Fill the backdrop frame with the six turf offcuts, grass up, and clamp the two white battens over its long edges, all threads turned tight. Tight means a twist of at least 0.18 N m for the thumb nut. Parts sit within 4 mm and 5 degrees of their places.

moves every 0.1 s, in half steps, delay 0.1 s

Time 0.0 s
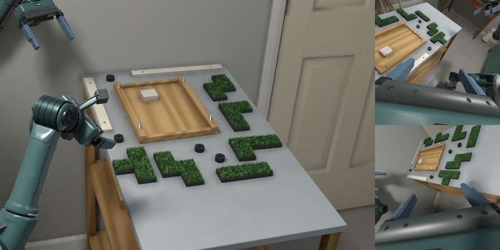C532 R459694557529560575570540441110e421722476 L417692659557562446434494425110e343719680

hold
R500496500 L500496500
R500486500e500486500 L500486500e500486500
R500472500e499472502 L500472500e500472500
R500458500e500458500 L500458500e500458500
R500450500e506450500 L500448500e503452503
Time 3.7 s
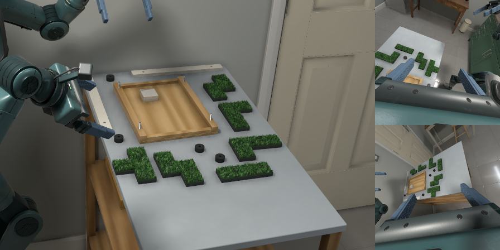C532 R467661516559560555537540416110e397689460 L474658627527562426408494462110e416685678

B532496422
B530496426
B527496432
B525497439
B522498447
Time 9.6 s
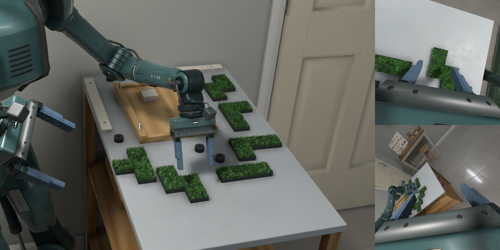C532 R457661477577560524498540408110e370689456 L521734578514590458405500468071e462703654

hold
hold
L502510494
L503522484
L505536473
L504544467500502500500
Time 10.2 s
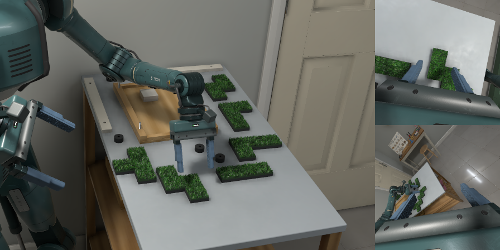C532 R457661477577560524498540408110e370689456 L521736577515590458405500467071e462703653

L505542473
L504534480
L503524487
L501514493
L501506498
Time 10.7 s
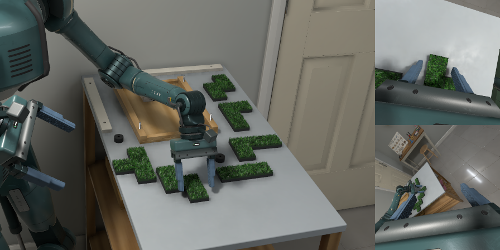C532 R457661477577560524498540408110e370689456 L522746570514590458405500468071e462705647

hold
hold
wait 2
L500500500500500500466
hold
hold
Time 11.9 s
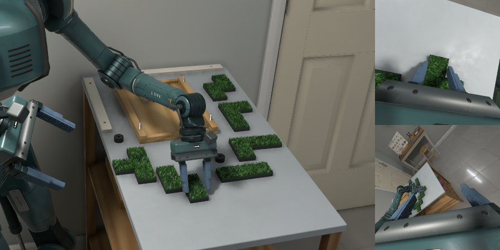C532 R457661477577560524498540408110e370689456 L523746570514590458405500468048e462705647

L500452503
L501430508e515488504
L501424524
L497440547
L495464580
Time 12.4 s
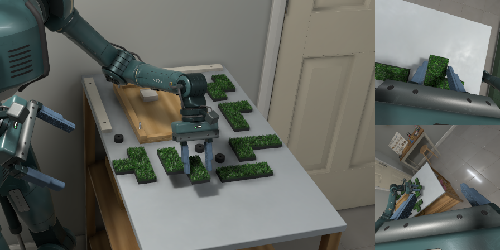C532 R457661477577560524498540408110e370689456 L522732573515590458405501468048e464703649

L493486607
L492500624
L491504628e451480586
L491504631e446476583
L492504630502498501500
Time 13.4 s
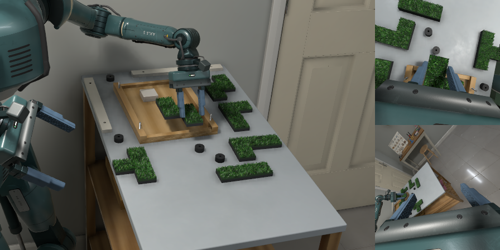C532 R457661477577560524498540408110e370689456 L518730638515590458405500467048e442687690

L492504630e465460536
L494504625e473462529
L493504607e482474519
L496504583
L496502554
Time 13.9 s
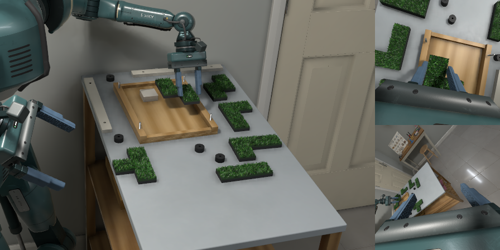C532 R457661477577560524498540408110e370689456 L517731669515589458406500467048e434678698

L498502530
hold
hold
L500500500
hold
hold
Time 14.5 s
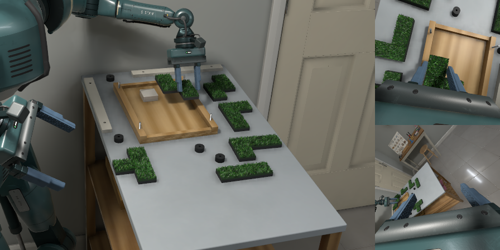C532 R457661477577560524498540408110e370689456 L516732675514590458406500467048e433676699

hold
L500504500
L500508500500498500500
L502516501
L502522501500498500500
L502526501
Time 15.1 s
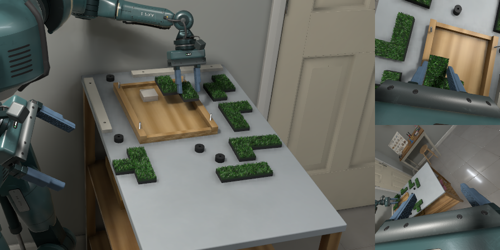C532 R457661477577560524498540408110e370689456 L516734675515590458406500466048e433677699

L500524500
L500518500
L500512500
hold
L500502500
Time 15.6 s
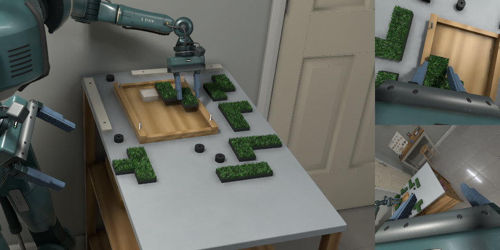C532 R457661477577560524498540408110e370689456 L517739675515590458406500466048e433680697

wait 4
L501502498
L501506498
L500514500
L500516500
L500514500
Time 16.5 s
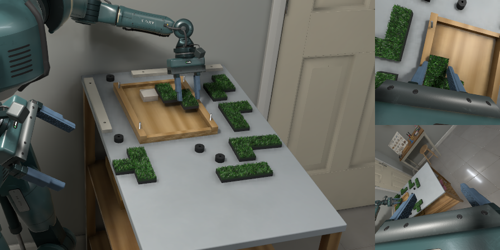C532 R457661477577560524498540408110e370689456 L517740675515590458406500466048e434681697

L500508500
hold
hold
hold
L500500500500500500510
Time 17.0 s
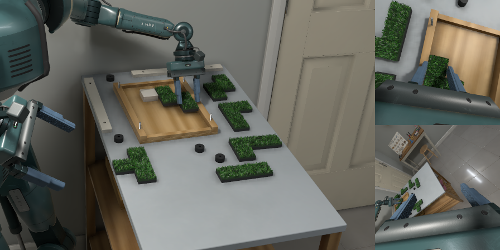C532 R457661477577560524498540408110e370689456 L517743675515590458406500466048e434682696

L500500500500500500508
hold
hold
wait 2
L500484500
L502466501498498499500
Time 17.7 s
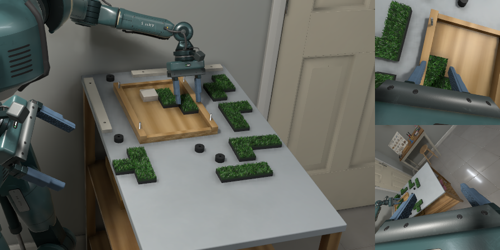C532 R457661477577560524498540408110e370689456 L517743675515590458406500466056e434682696

L509446502500492500500
L516438503500480500516
L538452508500456500500e503486505
L558476512502432501500e510504495
L576498515502414501500e523518485
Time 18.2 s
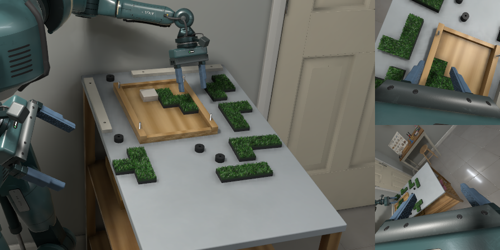C532 R456661477577560524498540408110e370689456 L521730676522590461413500451069e433676699

L587510518502402501500e535526477
L590516521502396501500e548536465
L588514520502398501500e560540451
L581514519503404500500e567538442
L570512517503418500500
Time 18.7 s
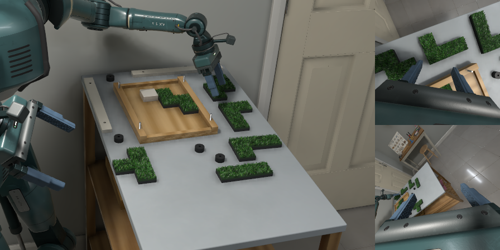C532 R456661477577560524498540408110e370689456 L542732680541591491480499402072e444684691

L551510511500440500500
L533506507500462500500
L515504504500482500500
hold
hold
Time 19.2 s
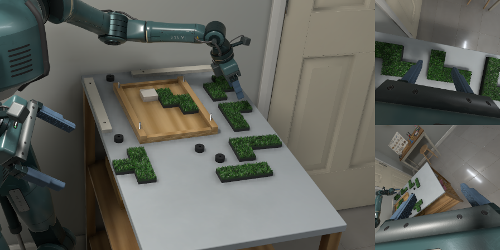C532 R457661477577560524498540408110e370689456 L554734683540591511528499404072e456688680

hold
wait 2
L504510501502498501500
L510522503
L519536503500496500500
L523544504
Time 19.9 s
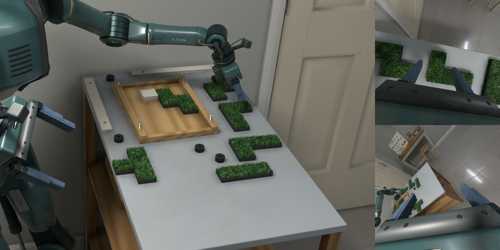C532 R457661477577560524498540408110e370689456 L556737684540591512529500404072e458688679

L520542504500498500500
L515534504
L510522503501498498500
L506514502
L503506503
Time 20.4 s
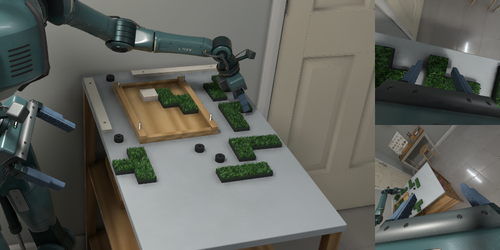C532 R457661477577560524498540408110e370689456 L560746684540591513531500405072e463689673

hold
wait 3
L500500500500500500466
hold
hold
hold
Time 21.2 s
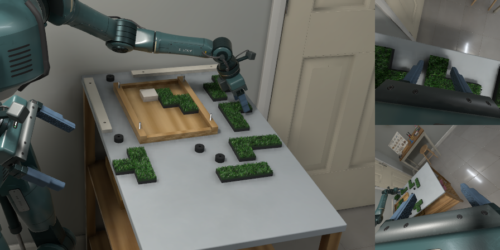C532 R457661477577560524498540408110e370689456 L560746685540591513531500405063e463689673

hold
hold
hold
hold
L500490500
L500472500
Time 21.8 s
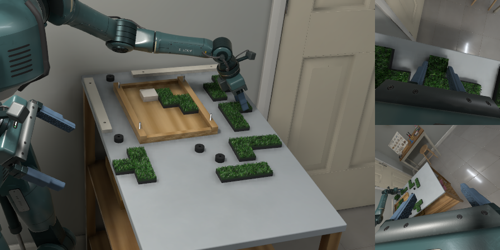C532 R457661477577560524498540408110e370689456 L560746685540591513531500405048e463689673

L497448500500502500500
L493426502499506502500
L476426506499520502500
L456444512500538500500e449486557
L429472519500558500500e425486567
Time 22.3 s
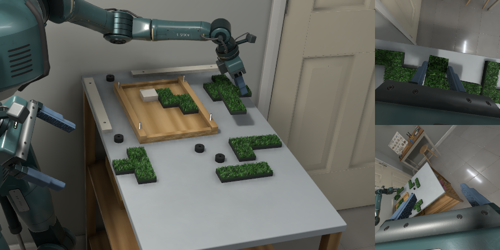C532 R457661477577560524498540408110e370689456 L557731685541591509521500402048e460686679

L410494523499576502500e411474574
L400504525499586502500e411462569
L397508526499588502500e421460556
L399506527499588502500e434462541
L399508527499590502500e447470529
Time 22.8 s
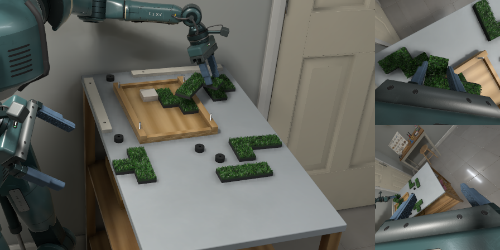C532 R456661477577560524498540408110e370689456 L533730692537591481453500412048e439678696

L401508527499586502500e458478519
L411508524499576502500
L428506520499560502500
L452504514499542502500
L472504508500524500500
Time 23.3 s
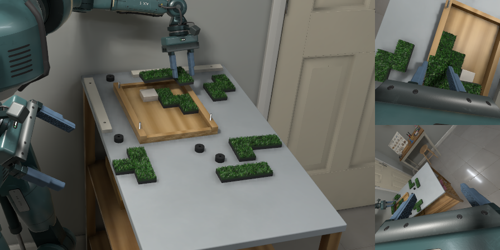C532 R457661477577560524498540408110e370689456 L511732697517591462409500460048e429673701

L489502504
hold
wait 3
L500506500
L500514500
L499526502
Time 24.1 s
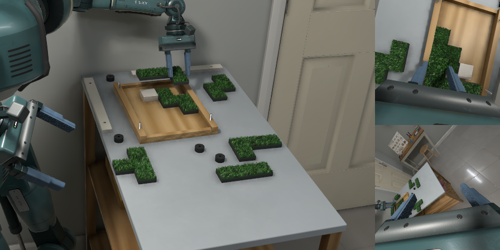C532 R457661477577560524498540408110e370689456 L508732698515591461406500466048e428672702

L499532502497500500500
L500526500
L500516500
L500508500
hold
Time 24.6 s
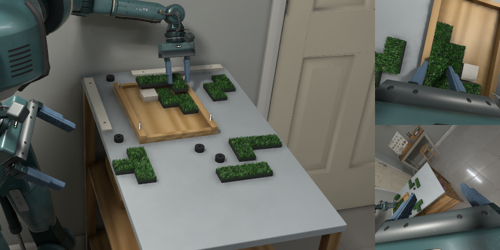C532 R457661477577560524498540408110e370689456 L508739698514590459406500466048e429675700

hold
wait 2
L502500501
L502504501
L500508500
L500512500
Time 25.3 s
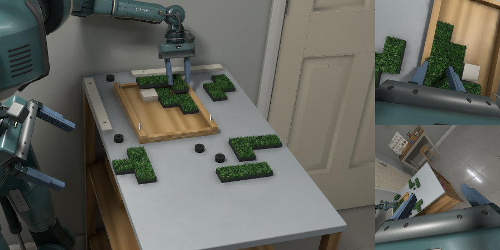C532 R457661477577560524498540408110e370689456 L509739698515590460406500466048e429676700

L500516500
L500514500
L500508500
L500504500
hold
